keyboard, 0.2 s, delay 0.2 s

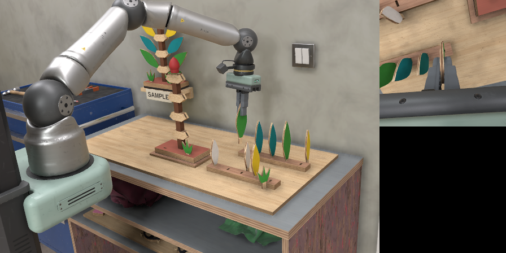R 134 421 1296, -9 99 -7, -62 0 78, 4. Base. Camera 593, -3 33 94, 100 8 0

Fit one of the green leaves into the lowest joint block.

> a8 r1 s5 k2 e7 j4 x4
